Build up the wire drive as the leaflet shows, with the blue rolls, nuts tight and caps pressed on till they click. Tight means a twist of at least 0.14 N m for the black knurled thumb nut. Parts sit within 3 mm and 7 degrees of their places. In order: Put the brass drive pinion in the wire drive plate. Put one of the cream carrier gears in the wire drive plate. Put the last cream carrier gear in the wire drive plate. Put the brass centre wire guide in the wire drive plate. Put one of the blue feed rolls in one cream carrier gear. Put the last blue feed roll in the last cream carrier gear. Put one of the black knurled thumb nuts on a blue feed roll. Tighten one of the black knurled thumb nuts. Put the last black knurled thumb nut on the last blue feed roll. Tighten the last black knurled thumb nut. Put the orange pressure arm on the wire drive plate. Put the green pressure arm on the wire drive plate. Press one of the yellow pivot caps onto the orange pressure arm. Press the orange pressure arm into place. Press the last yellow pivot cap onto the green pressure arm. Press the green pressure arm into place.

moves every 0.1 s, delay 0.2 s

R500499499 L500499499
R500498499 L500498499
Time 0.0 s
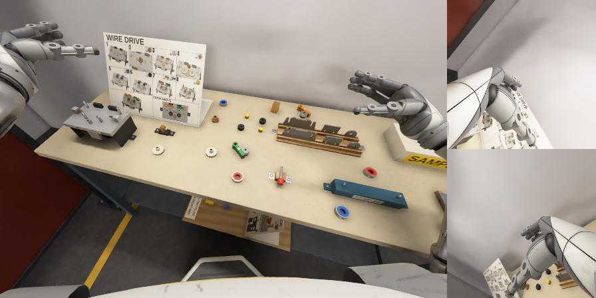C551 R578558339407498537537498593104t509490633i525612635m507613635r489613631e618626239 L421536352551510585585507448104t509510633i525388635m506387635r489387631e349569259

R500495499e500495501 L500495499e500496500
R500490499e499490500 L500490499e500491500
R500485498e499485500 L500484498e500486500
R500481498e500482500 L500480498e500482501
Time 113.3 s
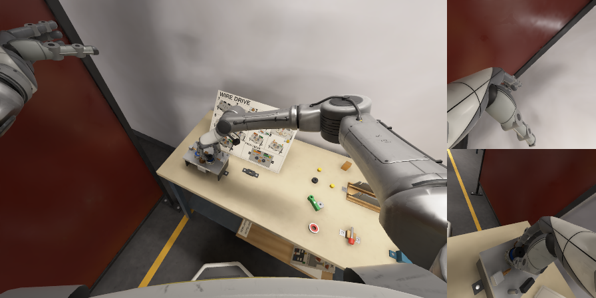C551 R485663370502600500400502495018t516534634i526569636m506567635r489544565e577574333 L421535351551510585585507448104t509510633i525388635m506387635r489387631e349569258

R500500497501541501500t501520494r500501498
R500499498501547501500t501520494
R500499498502553501500t501520494r500501499
R500499498502555500500t501520494r500501499
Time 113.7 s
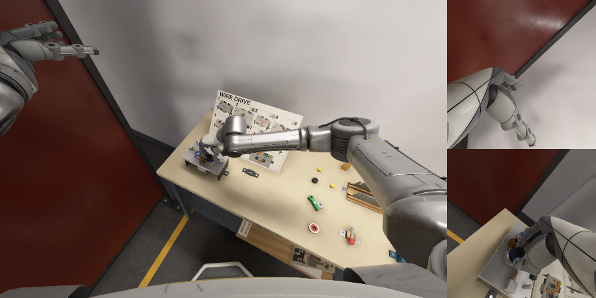C551 R484663369501600499412502547018t516533634i526569635m506567635r489545562e585589325 L421536351551510585585507448104t509510633i525388635m506387635r489387631e349569258

R500499499502556500500t500520494e460542477
R500500499501556500500t500520494
R500499499501556500500t500520493e445523487
R500499499501555499500t500520493m500493497e441513492
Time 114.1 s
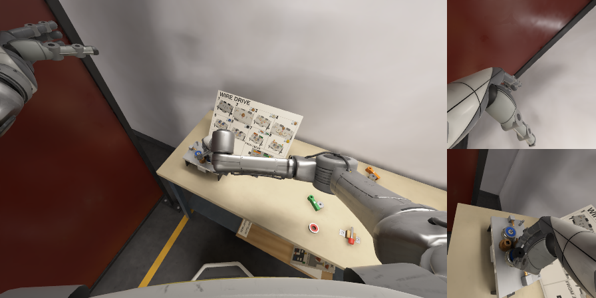C551 R485663369500600499468501595018t516533634i526569635m506567635r489546560e576610313 L421536351551510585585507448104t509510633i525388635m506387635r489387631e349569258

R500499499501549498500t500520493
R500499499501530498500t500521493
Rt500521493i499490497
Rt500520493
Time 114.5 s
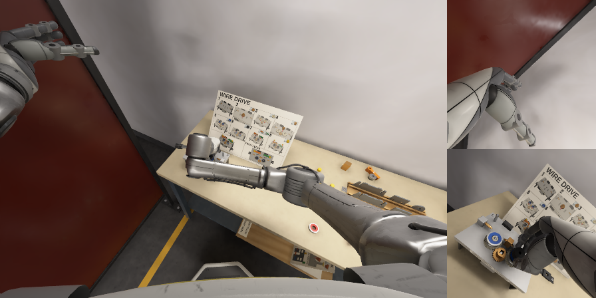C551 R485663369499600499542501591018t516533634i525568635m506567635r489546560e555618308 L421536352551510585585507448104t509510633i525388635m506387635r489387631e349569259

Rt500520493
Rt500513496i498493498m500495498
R501498500t500503500i499498500m500499500
R501497500t500499500i500501500m500501500
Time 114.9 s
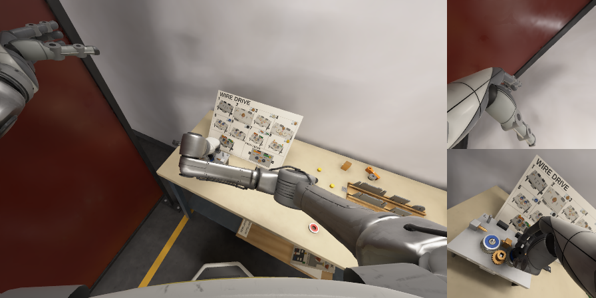C551 R485663369500600500550500587018t516533634i526568635m507567635r489546560e551618308 L421536351551510585585507448104t509510633i525388635m506387635r489387631e349569259

R501496500
R501496499500494500500i500501500m500501500
R501497499500474500500t500500499i500502500m500501500e529493509
R501499499500455500500t500498500i500504500m500504500
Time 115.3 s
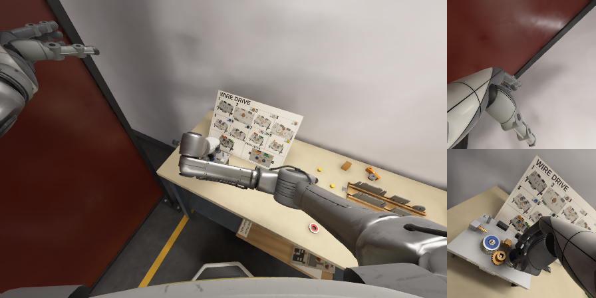C551 R485662369501600500550500586022t515530634i526569635m507568635r489546560e552618308 L421536351551510585585507448104t509510633i525388635m506387635r489387631e350569258

R502499499500446501500t500497500i500503500e558480516
R502499499499445501500i500501500
R502499499499445501500t500499500r500498504e548467518
R501499499499445501500i499500500m500501500r500499506
